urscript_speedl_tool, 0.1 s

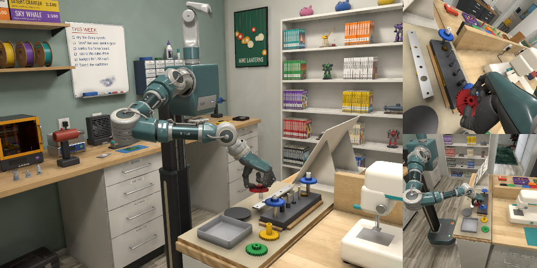R 172 416 1060, 0 100 0, 100 0 -4, 12, tips 18 27 106, 18 64 108, 6 44 66, -10 42 58, -21 41 53. Base. Camera 550, -1 20 98, 100 5 0

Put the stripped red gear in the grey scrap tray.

speedl(in_tool([-0.117, -0.178, 0.100, 0.03, 0.00, -0.27]), a=5)
rq_move(231)
set_thumb([0.000, 0.000, 0.000])
set_index([0.000, 0.000, 0.000])
set_middle([0.000, 0.000, 0.000])
set_ring([0.000, 0.000, 0.000])
set_little([0.000, 0.000, 0.000])
set_base([0.000, 0.000, 0.00])
